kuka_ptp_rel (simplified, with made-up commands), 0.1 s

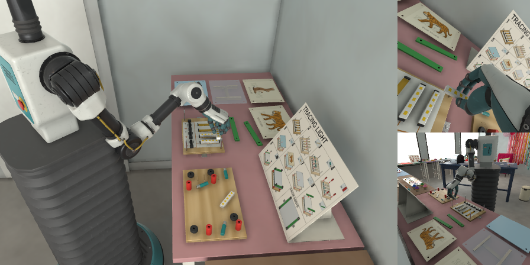R joints 18 -7 95 -33 -84 40, 506 -266 109, 1 -2 -100, 70 -71 2, 10, tips 15 32 124, 24 56 125, 6 57 125, -10 42 56, -22 42 51. Torso joints 448. Base. Camera -260 -933 906, 55 56 -62, 72 -70 1

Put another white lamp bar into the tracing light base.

PTP_REL {A1 -0.26, A2 0.23, A3 0.27, A4 2.58, A5 1.64, A6 -3.56}
GRIP(0.1)
